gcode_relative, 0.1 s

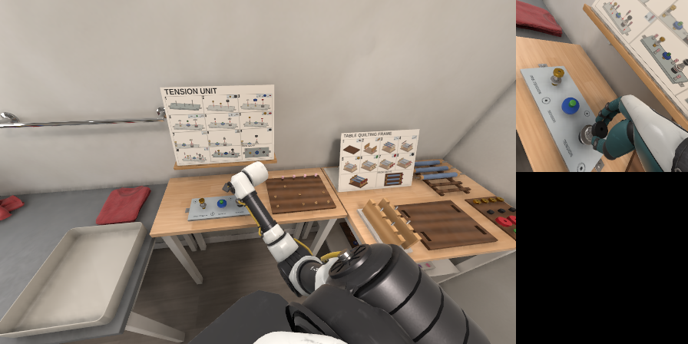R 519 -294 890, 0 1 -100, 100 -5 0, 24, tips 15 27 124, 24 66 125, 6 67 125, -10 43 56, -22 42 51. Base. Head -37 41. Camera 69 -54 1483, 59 -45 -67, -60 -80 1

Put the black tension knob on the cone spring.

G91 G1 X0.5 Y-0.2 Z-0.2 A0.0 B0.0 C-11.4 S8.9
